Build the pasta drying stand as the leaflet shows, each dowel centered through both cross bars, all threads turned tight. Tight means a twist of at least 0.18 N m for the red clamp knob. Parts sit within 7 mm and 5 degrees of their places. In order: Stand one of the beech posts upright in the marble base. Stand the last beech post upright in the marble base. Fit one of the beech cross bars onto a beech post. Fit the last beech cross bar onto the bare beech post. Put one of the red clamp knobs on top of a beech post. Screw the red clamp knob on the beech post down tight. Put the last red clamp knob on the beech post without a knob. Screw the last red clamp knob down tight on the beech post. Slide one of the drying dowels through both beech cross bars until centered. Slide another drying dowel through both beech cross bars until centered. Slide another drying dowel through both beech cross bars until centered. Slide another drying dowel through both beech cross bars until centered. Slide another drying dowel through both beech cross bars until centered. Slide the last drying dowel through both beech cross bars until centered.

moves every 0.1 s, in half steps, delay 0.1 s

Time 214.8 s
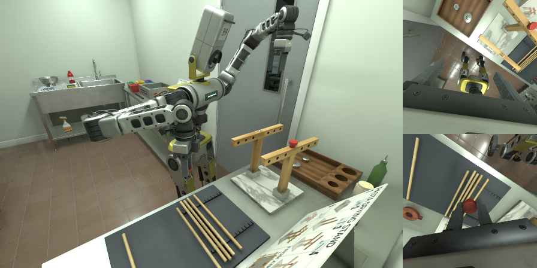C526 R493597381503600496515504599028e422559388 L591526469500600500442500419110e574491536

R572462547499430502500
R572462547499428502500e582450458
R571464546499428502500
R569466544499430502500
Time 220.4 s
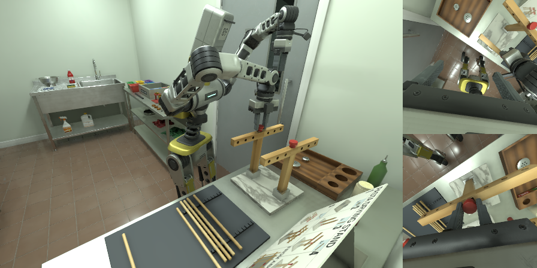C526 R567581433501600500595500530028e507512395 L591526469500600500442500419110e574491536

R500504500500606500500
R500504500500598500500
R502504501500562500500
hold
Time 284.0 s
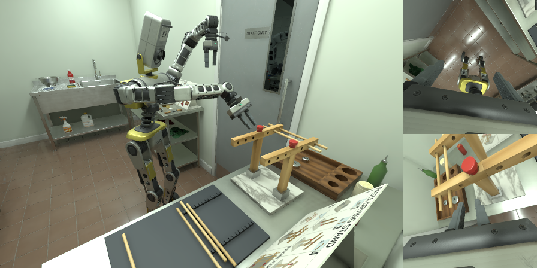C526 R562587448558570460421538452023e465546440 L517526533500600500460500408110e487491596

R409550427492498512500
R411550428493500510500
R411552428493500510500
R411550428492498512500
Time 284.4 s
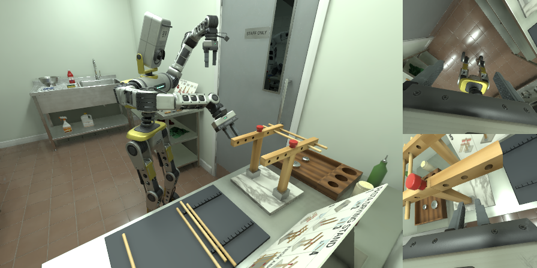C526 R542598432553572456419529449023e449548424 L517526533500600500460500408110e487491596

R409548427492498512500
R408548429492498512500
R410550430494500513500
R408550429495500511500
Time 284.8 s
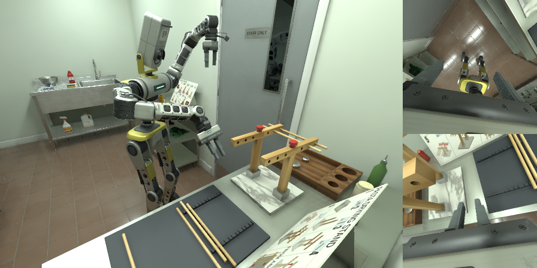C526 R522609416548574453418519446023e431552414 L517526533500600500460500408110e487491596

R408548429493498510500
R408548429492498512500
R411548431494498513500
R418544435495498511500
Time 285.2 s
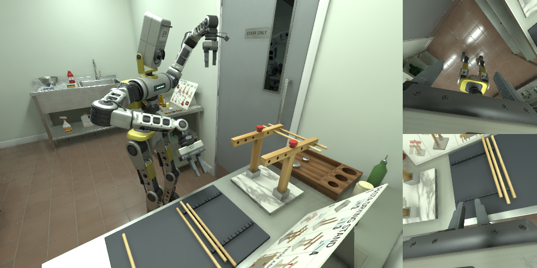C526 R504618402543575450417511445023e412555410 L517526533500600500460500408110e487491596

R425540442495500508500
R444528457496500507500
R465518473
R484508487499500502500
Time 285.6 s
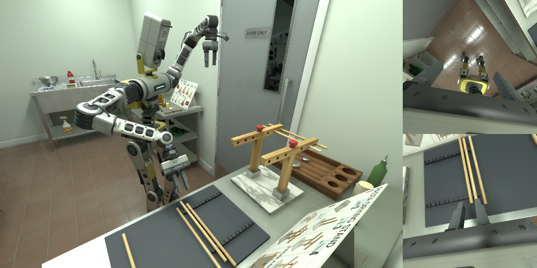C526 R486628388537576447418501443023e399557410 L517526533500600500460500408110e487491596

hold
R500500500
hold
R500504500
R501522503
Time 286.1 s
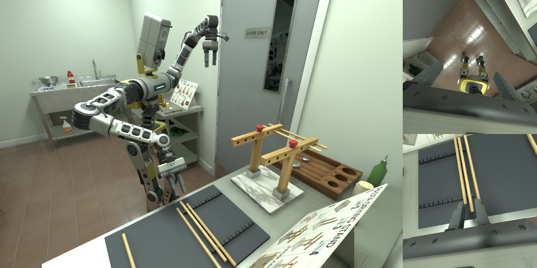C526 R483629386537576447418501443023e398558410 L517526533500600500460500408110e487491596

R501542506
R501548506
R501544503
R501534503
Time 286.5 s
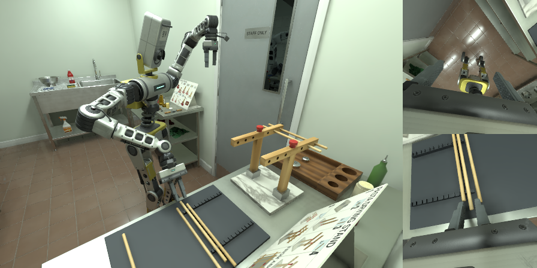C526 R484637387537576447417500444023e401560410 L517526533500600500460500408110e487491596

R499524502
R499512502
R500504500
hold
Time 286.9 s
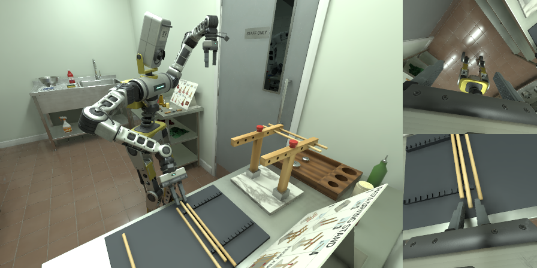C526 R484642388537576447418501443023e403561410 L517526533500600500460500408110e487491596

R500500500500500500477
hold
hold
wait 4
R500474500
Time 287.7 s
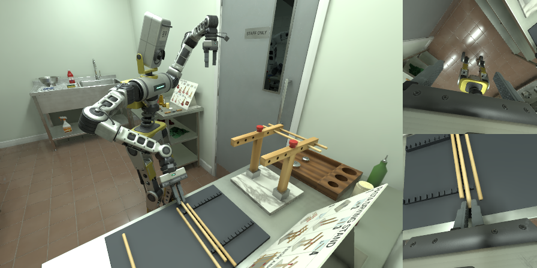C526 R484642388537576447418501443009e403561410 L517526533500600500460500408110e487491596

R502448504
R508438522506500499500
R513440542510500495500
R522446573515502491500e497482498
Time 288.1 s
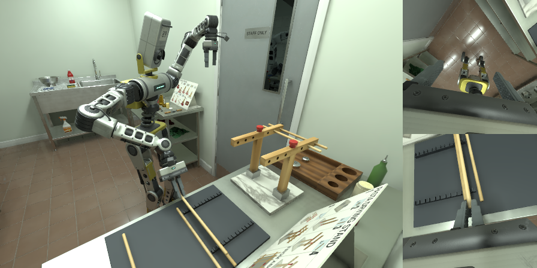C526 R484633390537577448418502443009e400559410 L517526533500600500460500408110e487491596

R529450599519502489500e511484498
R533454612520502487500e521488497
R532456616521502485500
R533454619520502487500
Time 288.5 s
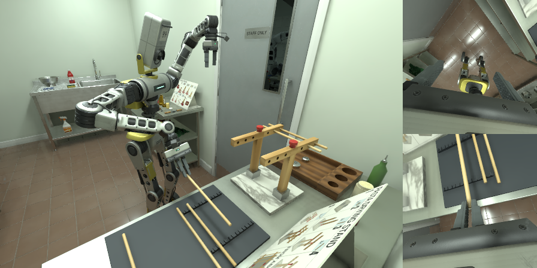C526 R490622410543580458418516446009e401556410 L517526534500600500460500408110e487491596

R532456620518502488500
R533458619516502486500
R534458617515502488500e581484512
R537458617512502489500e595478519
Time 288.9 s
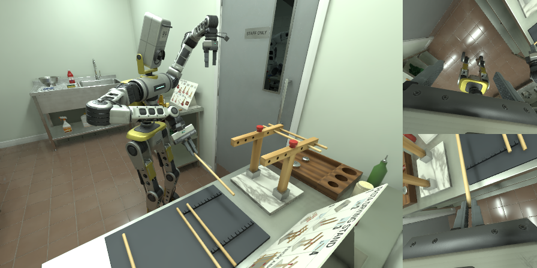C526 R497612436551580469419532451009e413554410 L517526533500600500460500408110e487491596

R541456614509504489500
R543456614507504490500
R547458611504502491500
R554456608503502492500
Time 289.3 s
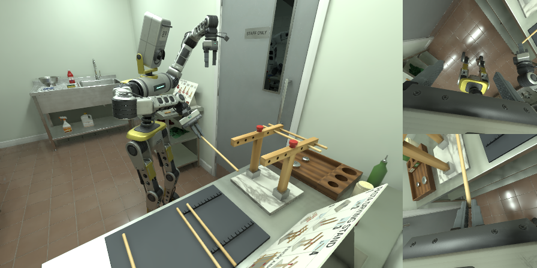C526 R506602462556578473421542455009e436550417 L517526533500600500460500408110e487491596

R559456605500504493500
R565456602495504492500
R571458596493502493500
R573462585489500495500
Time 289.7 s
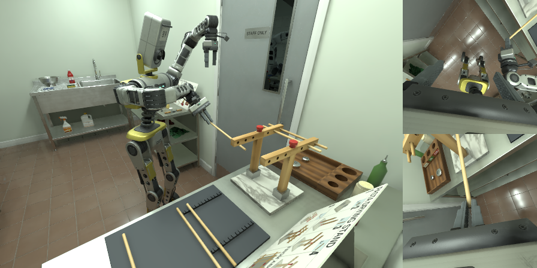C526 R519593485560575471422546458009e460546434 L517526533500600500460500408110e487491596

R574468574486500496500
R562478555488500497500
R548490533491500499500
R534506510
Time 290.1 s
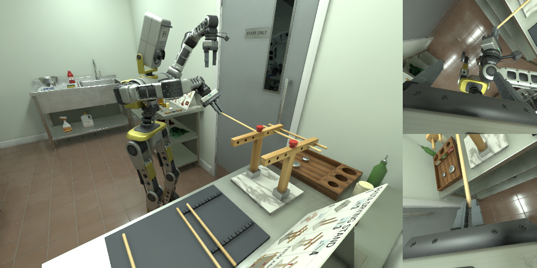C526 R534586501561570464422544455009e473542455 L517526534500600500460500408110e487491596

R523516494497500501500
R513512491
hold
hold
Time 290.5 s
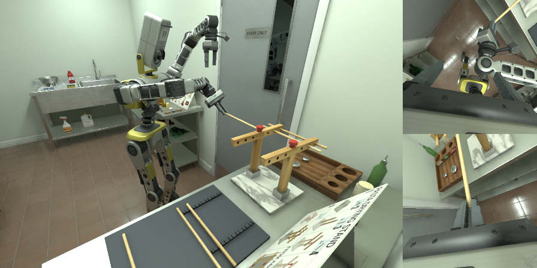C526 R539588502561570462422542454009e474543459 L517526533500600500460500408110e487491596

R505500489
R509500479498498499500
R511502479
R511500483
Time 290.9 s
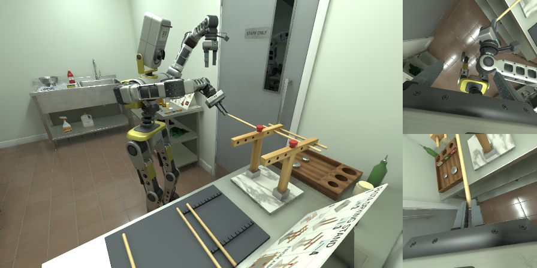C526 R540588500561569462422542453009e474543457 L517526534500600500460500408110e487491596

R510500485
R506500487
R503500492
R501500498
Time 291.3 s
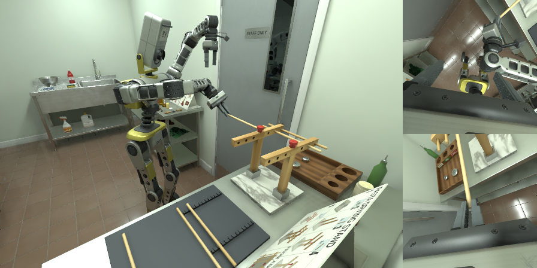C526 R542588496561569462423542453009e473543455 L517526533500600500460500408110e487491596

hold
hold
R512500482
R522500462
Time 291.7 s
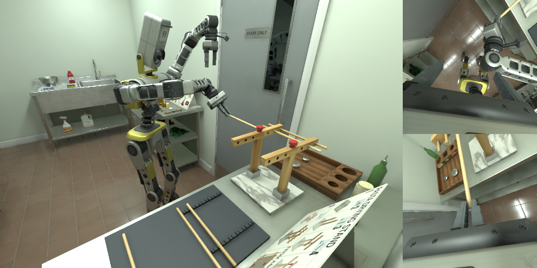C526 R543588496561569462423542453009e473543455 L517526534500600500460500408110e487491596

R530500450
R533500445
R534500443
R534500443
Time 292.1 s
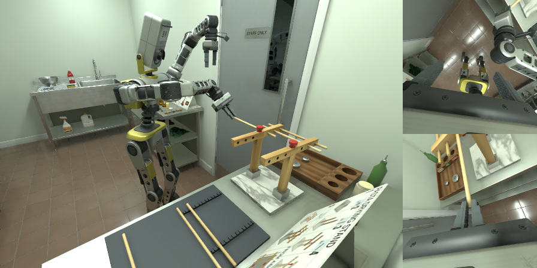C526 R550588484561569462423542453009e471543450 L517526533500600500460500408110e487491596

R534500443
R533500445
R532500447
R530500450
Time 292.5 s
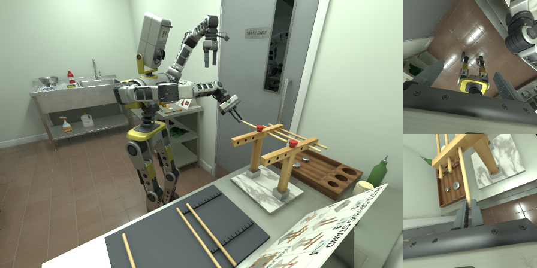C526 R557588472561569462423542453009e469545447 L517526533500600500460500408110e487491596

R523500460
R518500469
R517500473
R517500473
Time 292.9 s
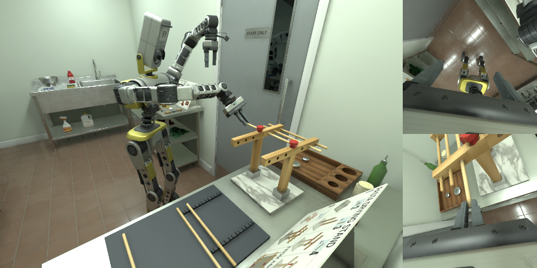C526 R562588463561569462423542453009e468546445 L517526534500600500460500408110e487491596

R520500465500502500500
R522502462
R523502460
R523502460
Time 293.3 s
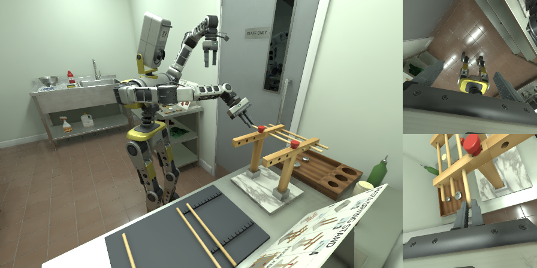C526 R567587456561569462423543453009e468547445 L517526534500600500460500408110e487491596

R521502464
R518502469
R512502482
hold
